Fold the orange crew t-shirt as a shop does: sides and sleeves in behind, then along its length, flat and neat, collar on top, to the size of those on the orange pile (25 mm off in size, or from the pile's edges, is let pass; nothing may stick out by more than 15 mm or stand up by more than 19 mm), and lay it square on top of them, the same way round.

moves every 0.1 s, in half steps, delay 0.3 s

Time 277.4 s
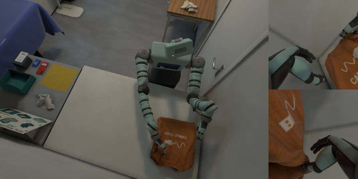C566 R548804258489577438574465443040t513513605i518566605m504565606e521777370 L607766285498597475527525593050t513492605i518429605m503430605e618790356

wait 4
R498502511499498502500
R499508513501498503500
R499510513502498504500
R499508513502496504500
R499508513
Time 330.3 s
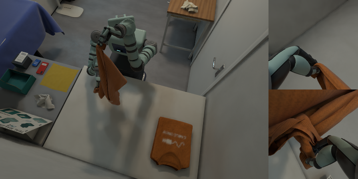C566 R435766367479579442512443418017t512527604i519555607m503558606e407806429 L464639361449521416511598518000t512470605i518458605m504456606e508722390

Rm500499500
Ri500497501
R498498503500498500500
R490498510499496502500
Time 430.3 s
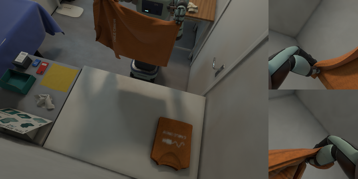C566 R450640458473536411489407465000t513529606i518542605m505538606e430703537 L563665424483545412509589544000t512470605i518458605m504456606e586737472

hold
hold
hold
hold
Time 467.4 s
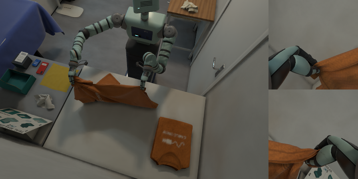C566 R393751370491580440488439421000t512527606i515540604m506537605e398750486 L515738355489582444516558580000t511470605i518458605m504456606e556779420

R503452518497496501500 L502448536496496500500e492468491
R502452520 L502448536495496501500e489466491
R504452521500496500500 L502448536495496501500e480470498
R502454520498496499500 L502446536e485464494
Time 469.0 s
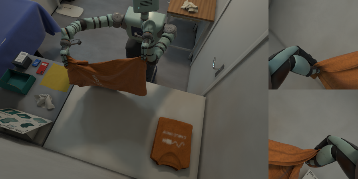C566 R393714384497576436496435424000t512527606i515540605m506537605e395734493 L515696383493573432508568573000t511470605i518458605m504456606e537749420

hold
R503496506
R505496507 L504496505
hold
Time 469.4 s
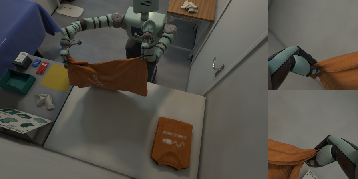C566 R393714384497576436496435424000t512527606i515540605m506537605e395734493 L515696383493573432508568573000t511470605i518458605m504456606e537749420

L505498503
hold
hold
L503496502
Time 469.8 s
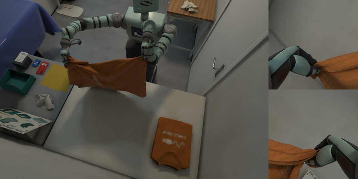C566 R393714385497576436496435424000t512527606i515540605m506537605e395734493 L515696384493573432508568573000t511470605i518458605m504456606e537749420

R503494502
hold
R503496502
hold
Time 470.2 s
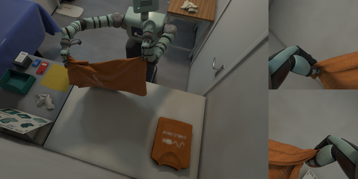C566 R393714384497576436496435424000t512527606i515540605m506537605e395734493 L516696383493573432508568573000t511470605i518458605m504456606e537749420

hold
hold
hold
hold
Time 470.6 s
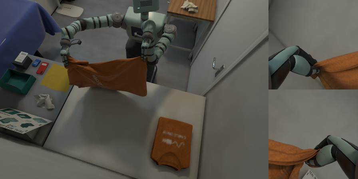C566 R393714384497576436496435424000t512527606i515540605m506537605e395734493 L516696383493573432508568573000t511470605i518458605m504456606e537749420

hold
hold
hold
hold
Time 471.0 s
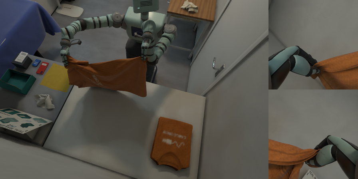C566 R393714384497576436496435424000t512527606i515540605m506537605e395734493 L516696383493573432508568573000t511470605i518458605m504456606e537749420

hold
hold
hold
hold
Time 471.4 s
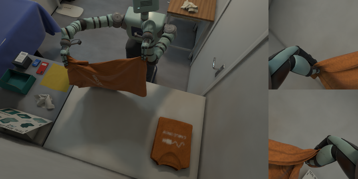C566 R393714384497576436496435424000t512527606i515540605m506537605e395734493 L516696383493573432508568573000t511470605i518458605m504456606e537749420

Li495529481
hold
hold
hold
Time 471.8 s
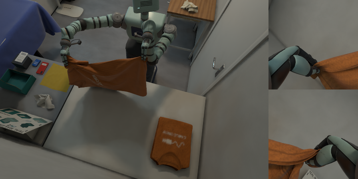C566 R393714384497576436496435424000t512527606i515540605m506537605e395734493 L516696383493573432508568573000t511470605i518458605m504456606e537749420

hold
R503508490 L503510490
R504520477500502500500 L504522477
R505524471 L505526471502500501500e536522481
R505524471 L505526471
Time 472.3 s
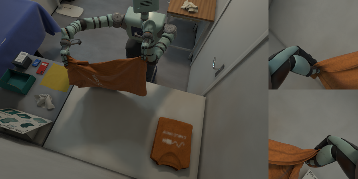C566 R393714384497576436496435424000t512527606i515540605m506537605e395734493 L516696383493573432508568573000t511470605i518458605m504456606e537749420

R503524474 L504526472502502501500
R504522477500502500500 L503524474502502501500
R504524477 L502524476503500499500
R503524474 L503526474
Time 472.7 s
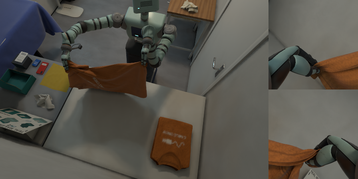C566 R393720378496577436495436423000t512527606i515540605m506537605e397736489 L516702377494574433507567573000t511470605i518458605m504456606e543754417

R504524472 L504526472
R504522472499502502500 L504526472502500501500
R504524472 L504526472
R505524475500502500500 L503526474502502501500
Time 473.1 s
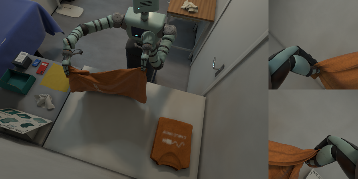C566 R393726372496577436495436423000t512527606i515540604m506537605e399739484 L516708371494575434508566575000t511470605i518458605m504456606e549758415

R505522475 L503524474
R503522474 L504524472502500501500e531510495
R502522476497502501500 L504526472503500499500e531508495
R504522477 L503526474504502500500
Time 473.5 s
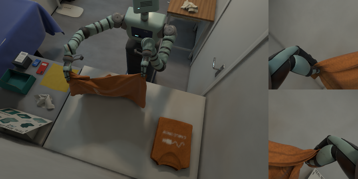C566 R393732366495577436494436423000t512527606i515540604m506537605e401742479 L516714365493576435507565575000t511470605i518458605m504456606e554762414

R506522478497504501500 L503526474504504500500
R506520478496504500500 L504524472504504500500
R503522479 L504524472504504500500
R503522479497502501500 L503526474504502500500
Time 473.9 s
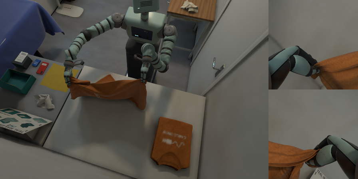C566 R393738360495576436493435424000t512527606i515540604m506537605e405744474 L516721358493577437508564577000t511470605i518458605m504456606e559764413

R503520479 L503524474505502499500
R503520479497502501500 L503524474505504499500
R505522480497502501500m498496497 L503526474504504500500
R506522481497504501500 L503524474504502500500
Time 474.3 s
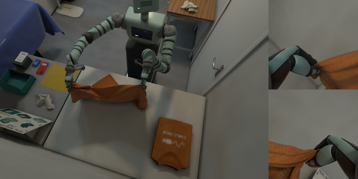C566 R393744354493575434492434426000t512527606i515540604m506537605e408747470 L516728351492580440510560579000t511470605i518458605m504456606e563766413

R504510489 L504512486
Rm501496498
hold
hold
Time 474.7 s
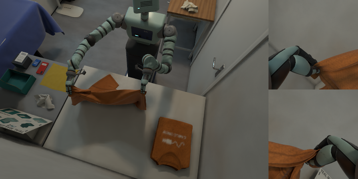C566 R393750348492574433491432427000t511527606i515540605m503537604e413749465 L516734345492582444512557581000t511470605i518458605m504456606e566767413

L501496503
hold
hold
hold
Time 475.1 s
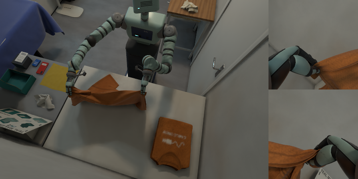C566 R393750347492573433490432427000t511527606i515540605m504537605e414748464 L516735344492582444512557581000t511470605i518458605m504456606e566767413

hold
hold
hold
hold
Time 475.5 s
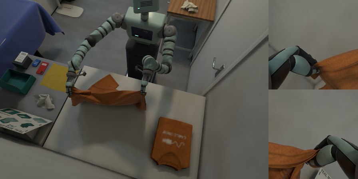C566 R393750347492574433490432427000t511527606i515540605m504537605e414748464 L516735344492582444512557581000t511470605i518458605m504456606e566767413

hold
hold
hold
hold
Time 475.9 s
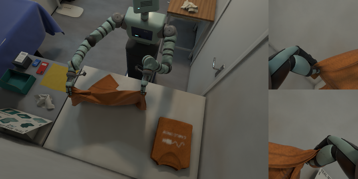C566 R393750347492574433490432427000t511527606i515540605m504537605e414748464 L516735344491582444512557581000t511470605i518458605m504456606e566767413

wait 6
R505496507 L504496505
R506496510 L502496508 B502500500
R505496515 L503496511 B504501500
R505498515 L503498511 B506501500
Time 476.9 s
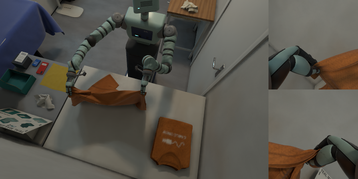C566 R393750347492573433490432427000t511527606i515540605m504537605e414748464 L516735344492582444512557581000t511470605i518458605m504456606e566767413

R507498516 L504500514 B507501500
R505496519 L503498518 B508501500
R505496524 L506496522 B509501500
R507496527 L506496526 B511502500
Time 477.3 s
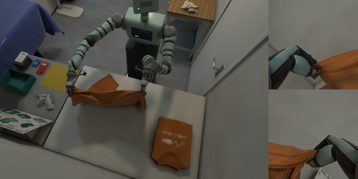C566 R393750348491573433490432427000t511527606i515540605m504537605e411749465 L516735344491582444512557581000t511470605i518458605m504456606e565768412

R508496530 L506496526e503508502 B512502500
R509496528500498500500 L508498526 B513502500
R508498530 L506498529 B514502500
R507496532 L505496531 B515502500
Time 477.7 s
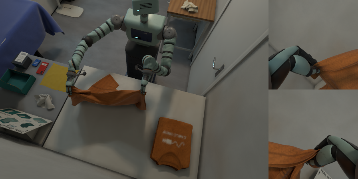C566 R393750348491573433490432427000t511527606i515540605m504537605e407751465 L515735345491582444513557581000t511470605i518458605m504456606e564770408

R506496534e482502527 L507496532 B515502500
R506498534e482500527 L508498534 B515503500
R510496535 L507496536 B516503500
R510496535 L509496533 B516502500
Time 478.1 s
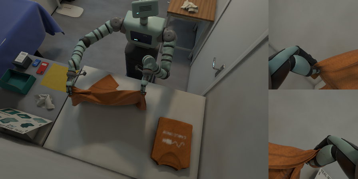C566 R393750348492573432491432427000t511527606i515540605m504537605e401753466 L516735344491582444512557581000t511470605i518458605m504456606e562772403

R509496533 L507498532 B516502500
R506498534 L506498534 B516502500
R506496534 L506496534 B516502499
R507494532 L507496532 B515503499
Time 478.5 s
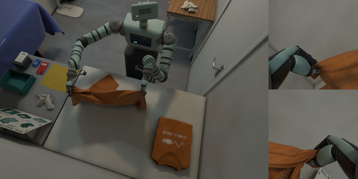C566 R393750348492573433491432427000t511527606i515540605m504537605e396754466 L516735345491582444513557581000t511470605i518458605m504456606e558776398

R508496530 L507496532e491508508 B514503500
R511496529 L509496528 B514502500
R509494528 L507498527 B513502500
R505500524 L505498524 B511502500
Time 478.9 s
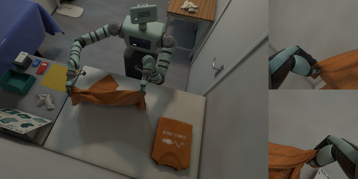C566 R393750348492573433491432427000t511527606i515540605m504537605e391754465 L515735344491582444513557581000t511470605i518458605m504456606e553778394

R503496523 L505496524 B510501500
R506494522 L506496522 B509501500
R506496517 L505498519 B508501500
R505498515 L505496515 B507501500
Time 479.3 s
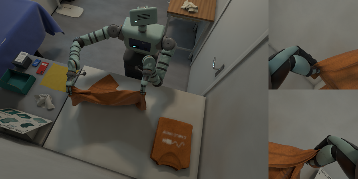C566 R393751348492573433491432427000t511527606i515540605m504537605e389754465 L515735344491582444513557581000t511470605i518458605m504456606e549780390

R506496510 L506496510 B505501500
R505494507 L505496507 B503501500
R505494507
hold
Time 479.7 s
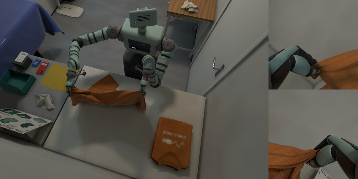C566 R393750348492573433491432427000t511527606i515540605m504537605e387754465 L515735344491582444513557581000t511470605i518458605m504456606e545781388

R502496504
hold
hold
hold
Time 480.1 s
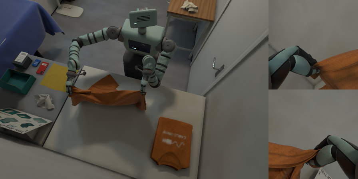C566 R393750348492573433491432427000t511527606i515540605m504537605e387754465 L515735344491582444513557581000t511470605i518458605m504456606e544781388

hold
hold
hold
Li495529481
hold
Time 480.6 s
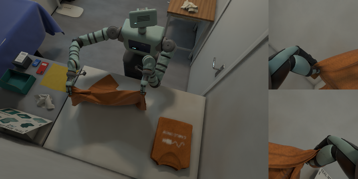C566 R393750348492573433491432427000t511527606i515540605m504537605e387754465 L515735344491582444513557581000t511470605i518458605m504456606e544781388

hold
hold
R503496502
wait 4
R504510486 L503508488
R504522470502502501500 L504522472503502499500
R506528462 L507528465
R506528462 L506526466502502501500
R504528465500502500500 L505526468502502501500
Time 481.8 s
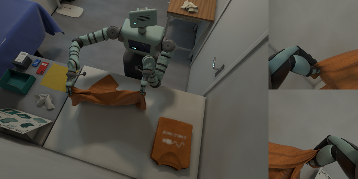C566 R393752347492573433491432427000t511527606i515540605m504537605e387755463 L515736343492582444513557581000t511470605i518458605m504456606e546782388

R503526467 L504526470503502499500
R504526465502502501500 L502524469503502499500
R504526465 L503524467503502502500
R504526465500502500500 L505526468503502502500e540502495
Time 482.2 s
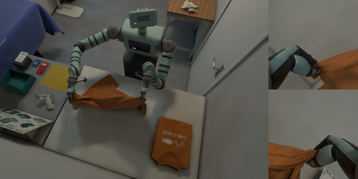C566 R393759338491574434490433426000t511527606i515540605m504537605e391760456 L516743335491584446514555582000t511470605i518458605m504456606e555784386

R504526465500504500500 L505526468502502501500e538500494
R505524468 L505524468500502500500
R504524470502502501500 L504524470500502500500
R501522470502504501500 L503524471
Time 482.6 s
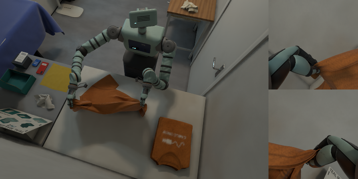C566 R393765331491575434489434426000t511527606i515540605m504537605e395763448 L515748329491585448515553584000t511470605i518458605m504456606e562785385

R503522471 L501524470
R503522471500502500500 L502524469499502502500
R503524471500504500500 L504524470
R503522471 L503524471500502500500
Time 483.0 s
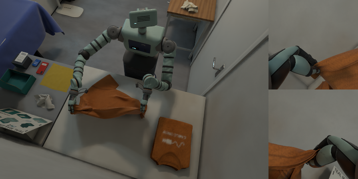C566 R393772322489576436487435425000t511527606i515540605m504537605e400765441 L516755320491585449516552584000t511470605i518458605m504456606e567785384

R503522471500502500500 L502524469
R503522471500504500500 L502524469
R503522474502504501500 L501524470499502502500
R504512484 L504528470
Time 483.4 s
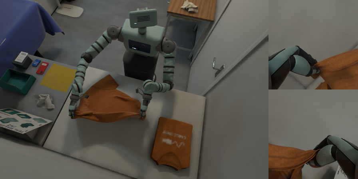C566 R393778316488576436486435425000t511527606i515540605m504537605e406765434 L516761314490585449516552584000t511470605i518458605m504456606e571786384

R505500496500502500500 L505532471500502500500
R508498502500504500500 L505532471500504500500
R507500504 L504534470
R508500502500502500500 L505536471
